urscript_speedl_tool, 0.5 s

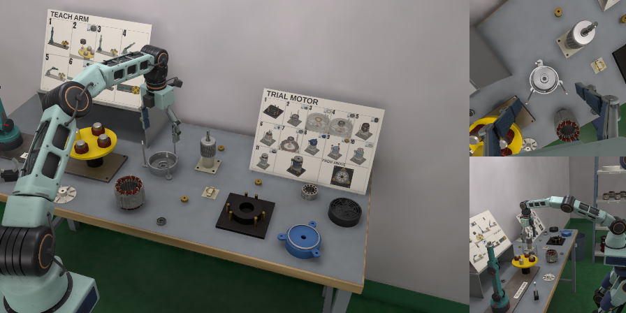R -225 892 1228, 0 100 -1, 82 -1 -57, 124. Base. Camera 1057, 2 63 78, 100 -3 0

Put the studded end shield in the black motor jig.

speedl(in_tool([0.008, -0.011, 0.050, -0.01, 0.00, 0.03]), a=5)
rq_move(26)
set_base([0.000, 0.000, 0.000])
